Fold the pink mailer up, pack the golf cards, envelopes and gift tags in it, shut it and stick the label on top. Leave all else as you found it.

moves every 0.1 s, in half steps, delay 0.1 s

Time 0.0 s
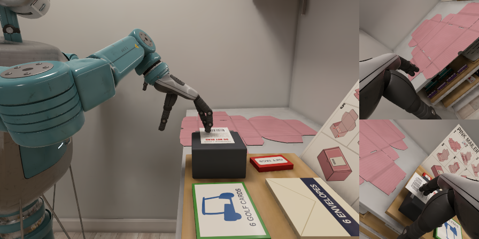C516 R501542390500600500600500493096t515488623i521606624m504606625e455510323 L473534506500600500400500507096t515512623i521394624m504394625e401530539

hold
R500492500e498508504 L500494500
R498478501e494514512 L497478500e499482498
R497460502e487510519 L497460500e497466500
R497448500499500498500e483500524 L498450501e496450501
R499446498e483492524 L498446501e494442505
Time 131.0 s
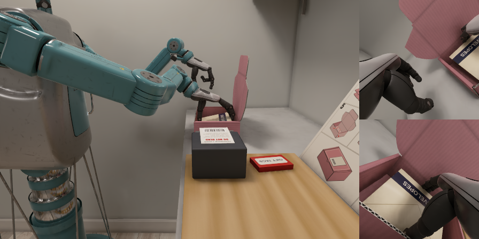C516 R531560457521598498597479488096t516488623i521611621m504611622e477520390 L526534504511599498402511517028t515483624i515424625m506456575e441532522

Rt499500500i500502499m500502499
Rt500503501i500499500m499500500
Rt500513504i499492503m500496502
Rt501524505i499485505m500491502
Rt501531504i499481505m500489502
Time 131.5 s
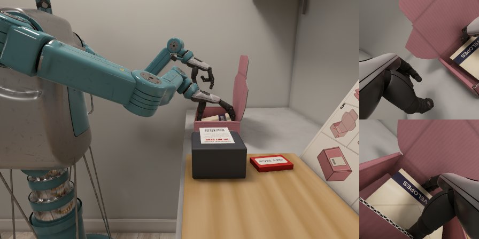C516 R531561457521598498597479489096t515487622i521612620m504613622e477520390 L526534504511599498402511517028t515483624i515424625m506456575e441532522

Rt500522504i500486504m500492501
Rt500506502i500496502m500498501
Rt500496499i500503499m500503499
Rt500496498i500503498m500504498
Ri500503498
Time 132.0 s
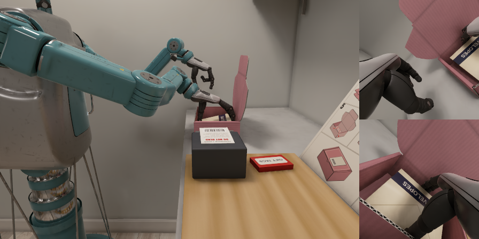C516 R531561457521598498597479489096t516485622i521614620m504614621e477520390 L526534504511599498402511517028t515483624i515424625m506456575e441532522

Ri500501499
Rt500497499m500502499
Rt499496498i500498501m500503498
Rt499497498i500498501
R498500501i500498501m500503499
Rt500496498i500499501m500501501
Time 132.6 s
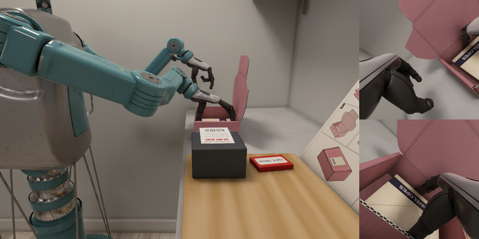C516 R531561457521598498597479488096t515486621i521613620m504614620e477520390 L526534504511599498402511517028t515483624i515424625m506456575e441532522

R497498500t501500500i500499501m500501500
R496500501t500511503i500492503m500497501
R496500501t501523504i499485504m500493501
R496500501t500525504i499484504m500491502
Rt500519502i500487503m500491502
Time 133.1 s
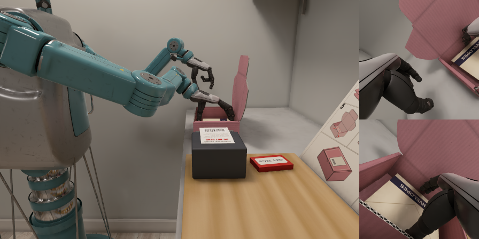C516 R530561457521598498597479489089t515501624i521601624m504609622e477520390 L526534504511599498402511517028t515483624i515424625m506456575e441532522

R497500500t500516503i500489503m500492503
Rt500479498i501511499m500501502
Ri500508500m500502502
R500500500t500477496i500509499
hold
